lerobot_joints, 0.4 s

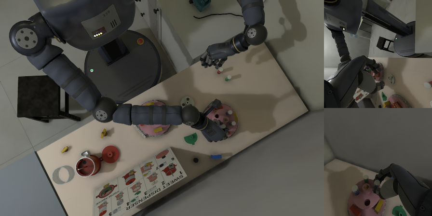R joints 65 -8 -70 54 33 -49 75, 660 208 151, 3 52 -85, 100 0 4, 11, tips 16 34 124, 23 58 125, 7 60 125, -10 43 56, -22 42 51. L joints 71 79 -77 104 130 -78 -127, 419 301 202, 33 -34 -88, 72 69 1, 30, tips 15 -24 124, 24 -69 125, 6 -69 125, -10 -40 66, -21 -39 60. Torso joints 634. Camera 571 -38 1201, -11 7 -99, 53 85 0
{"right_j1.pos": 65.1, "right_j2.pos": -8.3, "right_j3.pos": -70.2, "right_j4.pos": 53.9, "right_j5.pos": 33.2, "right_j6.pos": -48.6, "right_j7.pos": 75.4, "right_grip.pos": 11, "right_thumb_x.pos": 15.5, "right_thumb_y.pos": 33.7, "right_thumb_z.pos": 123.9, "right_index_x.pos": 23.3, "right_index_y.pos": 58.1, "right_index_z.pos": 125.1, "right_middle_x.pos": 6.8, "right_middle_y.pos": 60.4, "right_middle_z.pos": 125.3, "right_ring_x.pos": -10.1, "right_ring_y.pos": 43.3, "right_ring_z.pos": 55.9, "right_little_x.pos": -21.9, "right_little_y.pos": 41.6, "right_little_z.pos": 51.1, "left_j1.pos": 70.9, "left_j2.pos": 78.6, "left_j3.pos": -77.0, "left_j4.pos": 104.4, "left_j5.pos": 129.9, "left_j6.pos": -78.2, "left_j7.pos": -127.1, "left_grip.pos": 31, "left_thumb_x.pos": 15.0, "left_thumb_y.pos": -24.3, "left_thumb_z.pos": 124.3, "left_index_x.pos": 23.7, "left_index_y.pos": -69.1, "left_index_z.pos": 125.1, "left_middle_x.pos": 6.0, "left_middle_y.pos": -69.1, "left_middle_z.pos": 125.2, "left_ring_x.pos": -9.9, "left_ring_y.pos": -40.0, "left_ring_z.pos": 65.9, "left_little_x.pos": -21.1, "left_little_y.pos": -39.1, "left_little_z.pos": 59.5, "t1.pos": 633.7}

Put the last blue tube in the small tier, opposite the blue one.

{"right_j1.pos": 65.8, "right_j2.pos": -7.9, "right_j3.pos": -73.2, "right_j4.pos": 53.6, "right_j5.pos": 34.5, "right_j6.pos": -47.1, "right_j7.pos": 77.2, "right_grip.pos": 0, "right_thumb_x.pos": 15.5, "right_thumb_y.pos": 43.3, "right_thumb_z.pos": 120.9, "right_index_x.pos": 22.7, "right_index_y.pos": 53.4, "right_index_z.pos": 123.2, "right_middle_x.pos": 6.2, "right_middle_y.pos": 54.2, "right_middle_z.pos": 122.8, "right_ring_x.pos": -10.0, "right_ring_y.pos": 42.8, "right_ring_z.pos": 55.9, "right_little_x.pos": -21.3, "right_little_y.pos": 40.8, "right_little_z.pos": 51.3, "left_j1.pos": 70.9, "left_j2.pos": 78.6, "left_j3.pos": -77.1, "left_j4.pos": 104.4, "left_j5.pos": 129.9, "left_j6.pos": -78.2, "left_j7.pos": -127.1, "left_grip.pos": 31, "left_thumb_x.pos": 15.3, "left_thumb_y.pos": -24.7, "left_thumb_z.pos": 124.4, "left_index_x.pos": 23.6, "left_index_y.pos": -68.5, "left_index_z.pos": 125.0, "left_middle_x.pos": 6.0, "left_middle_y.pos": -68.7, "left_middle_z.pos": 125.2, "left_ring_x.pos": -10.0, "left_ring_y.pos": -40.8, "left_ring_z.pos": 65.0, "left_little_x.pos": -20.9, "left_little_y.pos": -39.0, "left_little_z.pos": 59.6, "t1.pos": 634.0}
